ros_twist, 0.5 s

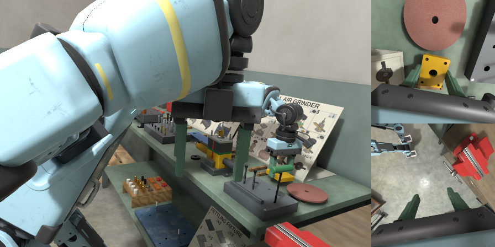R 344 -382 258, -1 -1 -100, 100 0 -1, 68. L 635 158 36, 0 0 -100, -92 -38 0, 58. Base. Camera 314 -738 407, -2 97 -24, 100 3 7

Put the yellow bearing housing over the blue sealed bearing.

right_twist: {linear: {x: 0.000, y: 0.000, z: 0.000}, angular: {x: 0.00, y: 0.00, z: 0.00}}
right_gripper: {position: 0.068}
left_twist: {linear: {x: -0.006, y: 0.003, z: 0.225}, angular: {x: 0.00, y: 0.00, z: 0.00}}
left_gripper: {position: 0.048}
cmd_vel: {linear: {x: 0.000, y: 0.000}, angular: {z: 0.000}}
